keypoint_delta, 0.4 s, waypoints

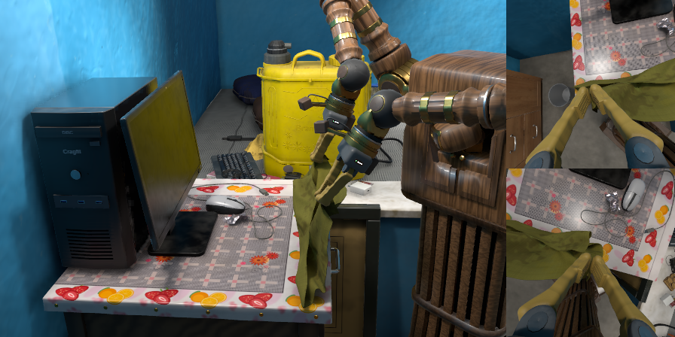R 136 443 1171, -38 92 2, 8 0 100, 1. L 122 441 938, -55 83 -1, -1 0 100, 1. Camera 645, -2 37 93, 100 4 0

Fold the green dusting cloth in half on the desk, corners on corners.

R560439506502501507501500498 L562442489493495495492495504
